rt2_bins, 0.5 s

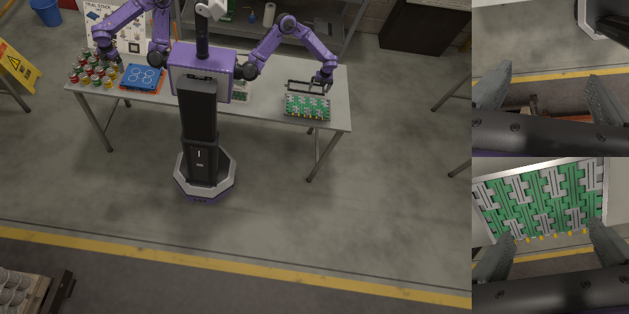R 200 -678 206, 0 0 -100, -1 -100 0, 94. L -7 473 356, 0 0 -100, -29 -96 0, 94. Base. Camera -1134 -247 1525, 51 0 -86, 13 -99 7

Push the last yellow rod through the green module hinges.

0 136 134 135 128 128 128 0 128 128 128 128 128 128 0 128 128 128
